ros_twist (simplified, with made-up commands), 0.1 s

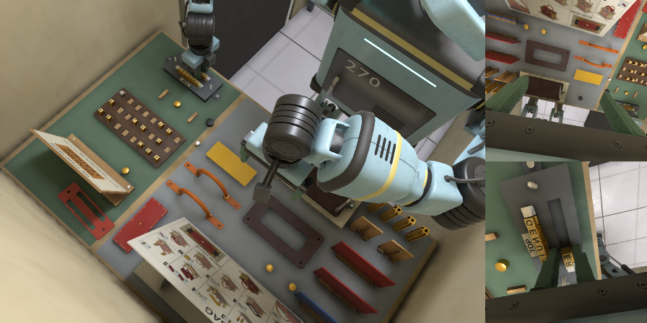R 192 -465 37, 1 1 -100, -100 2 -1, 22. L 459 -60 398, 0 0 -100, 0 -100 0, 110. Base. Camera 729 6 1115, -33 -16 -93, -62 78 9

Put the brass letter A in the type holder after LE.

right_twist: {linear: {x: 0.020, y: 0.004, z: 0.071}, angular: {x: 0.00, y: 0.00, z: 0.00}}
right_gripper: {position: 0.022}
left_twist: {linear: {x: 0.000, y: 0.000, z: 0.000}, angular: {x: 0.00, y: 0.00, z: 0.00}}
left_gripper: {position: 0.110}
cmd_vel: {linear: {x: 0.000, y: 0.000}, angular: {z: 0.00}}
